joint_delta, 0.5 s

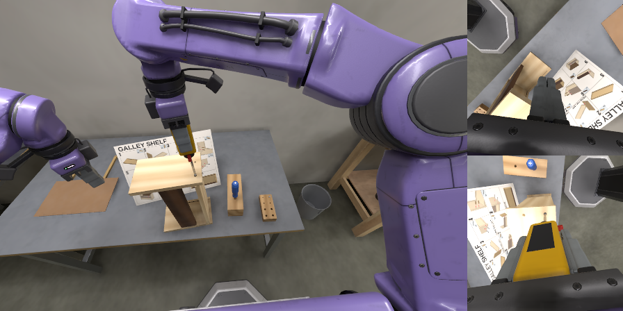R joints 140 -5 68 68 0 -110 -5, 433 90 495, 2 -1 -100, -97 -23 -1, 46. L joints 119 80 82 118 55 133 117, 406 346 385, 1 0 -100, 80 60 1, 0. Torso joints 827. Base. Camera 127 -6 762, 67 -5 -74, -8 -100 0

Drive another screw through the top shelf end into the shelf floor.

R493499497503496509500490 L499498499496500499499505 B500500500
